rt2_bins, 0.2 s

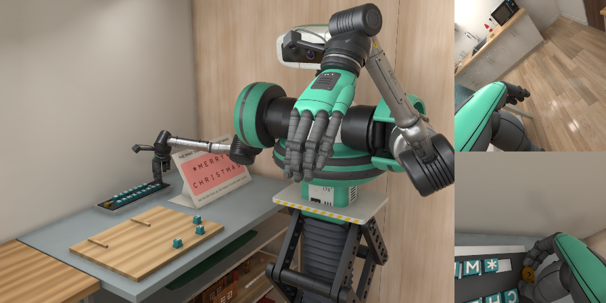R -108 -801 39, 0 0 -100, -60 -80 0, 21, tips 15 28 124, 23 63 124, 6 64 125, -10 40 57, -22 41 52. L 562 248 494, 0 0 -100, -100 0 0, 96, tips 15 12 123, 21 -106 124, 4 -106 125, -13 -107 122, -28 -104 102. Base. Camera 1192 578 728, -75 -59 -29, -61 79 -3

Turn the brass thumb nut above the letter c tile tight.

0 128 128 128 128 128 191 190 128 126 128 128 129 128 128 129 128 128 128 128 128 128 128 128 128 128 128 128 128 0 128 128 128 128 128 128 128 128 128 128 128 128 128 128 128 128 128 128
